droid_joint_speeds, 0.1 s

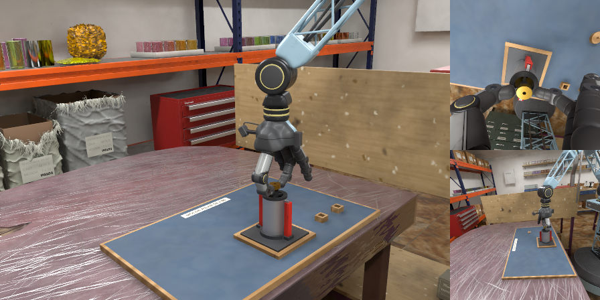R joints -17 36 1 102 -1 41 106, 699 203 150, 0 0 -100, 4 -100 0, 34, tips 0 -30 158, 30 116 164, 0 27 160, -30 114 166. Torso joints 508. Base. Camera 201 962 523, 63 -72 -29, -76 -65 -3

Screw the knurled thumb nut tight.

[0.43, 0.03, 0.55, -0.02, -0.44, 0.05, -1.48, 0.78, 0.000, 0.000, 0.000, 0.000, 0.014, -0.013, 0.000, 0.000, 0.000, 0.000, 0.012, -0.013, 0.001, 0.000, 0.000, 0.00]
